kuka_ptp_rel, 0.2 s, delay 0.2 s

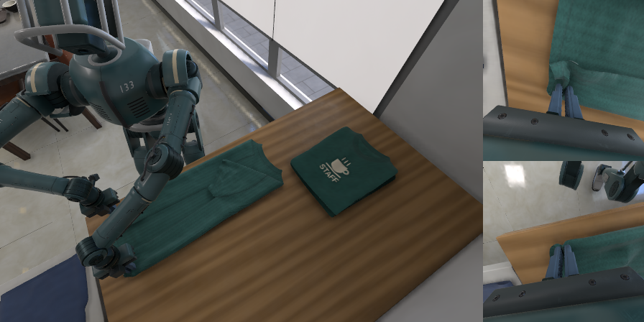R joints 94 35 -117 116 -98 67 -125, 374 -122 17, 0 0 -100, -46 89 0, 6. L joints 85 -7 -110 42 -85 71 -102, 581 -24 17, 11 3 -99, -46 89 -2, 8. Torso joints 362. Base. Camera 694 399 849, -51 -2 -86, 7 100 -6

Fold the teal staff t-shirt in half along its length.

R: PTP_REL {A1 -0.08, A2 -0.31, A3 0.11, A4 -0.04, A5 0.10, A6 0.08, A7 0.25}
R: GRIP(7.0)
L: PTP_REL {A1 0.12, A2 0.37, A3 -0.05, A4 0.70, A5 -0.07, A6 -0.08, A7 0.33}
L: GRIP(7.2)
